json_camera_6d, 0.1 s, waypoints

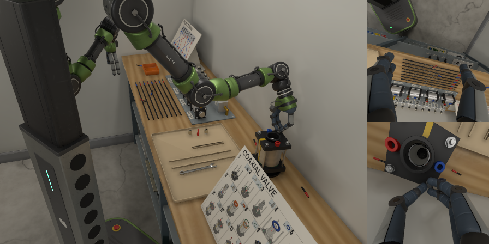R 407 21 1296, -1 82 57, -61 -45 65, 0, tips 0 -9 146, 12 8 147, -12 6 145. L -367 -286 1600, 0 83 55, -44 -50 75, 126, tips 0 75 145, 12 -74 147, -12 -74 147. Base. Camera 1780, 1 -83 -55
{"right": {"position": [0.407, 0.021, 1.296], "rotation": [-0.794, 0.337, -0.506, -0.608, -0.455, 0.651], "gripper": 0.000, "thumb": [0.000, -0.009, 0.146], "index": [0.012, 0.008, 0.147], "middle": [-0.012, 0.006, 0.145]}, "left": {"position": [-0.367, -0.286, 1.600], "rotation": [-0.899, 0.239, -0.367, -0.438, -0.497, 0.749], "gripper": 0.126, "thumb": [0.000, 0.075, 0.145], "index": [0.012, -0.074, 0.147], "middle": [-0.012, -0.074, 0.147]}, "base": [0.000, 0.000, 0.000]}

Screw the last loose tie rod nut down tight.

{"right": {"position": [0.404, 0.024, 1.298], "rotation": [-0.981, 0.105, -0.165, -0.196, -0.537, 0.821], "gripper": 0.003, "thumb": [0.000, -0.009, 0.146], "index": [0.012, 0.008, 0.147], "middle": [-0.012, 0.013, 0.149]}, "left": {"position": [-0.365, -0.286, 1.600], "rotation": [-0.894, 0.246, -0.376, -0.449, -0.497, 0.743], "gripper": 0.126, "thumb": [0.000, 0.075, 0.145], "index": [0.012, -0.074, 0.147], "middle": [-0.012, -0.074, 0.147]}, "base": [0.000, 0.000, 0.000]}
